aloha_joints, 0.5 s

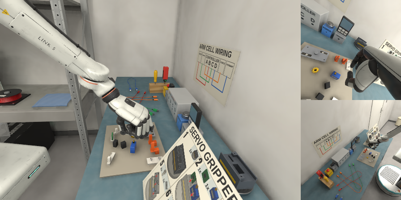R joints -42 8 129 -70 33 87, 489 286 114, 0 -1 -100, 100 -2 0, 5, tips 24 47 154, 25 86 156, 9 62 105, -14 57 93, -30 55 85. Torso joints 573. Base. Camera 581 -190 518, -7 90 -44, 100 9 4
[-0.740, 0.145, 2.244, -1.220, 0.583, 1.510, 0.04, 0.024, 0.047, 0.154, 0.025, 0.086, 0.156, 0.009, 0.062, 0.105, -0.014, 0.057, 0.093, -0.030, 0.055, 0.085, 0.573, 0.000, 0.000, 0.000]

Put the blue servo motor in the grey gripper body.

[-0.808, 0.292, 2.185, -1.358, 0.577, 1.732, 0.04, 0.024, 0.047, 0.154, 0.025, 0.086, 0.156, 0.009, 0.062, 0.105, -0.014, 0.057, 0.093, -0.030, 0.056, 0.085, 0.574, 0.000, 0.000, 0.000]
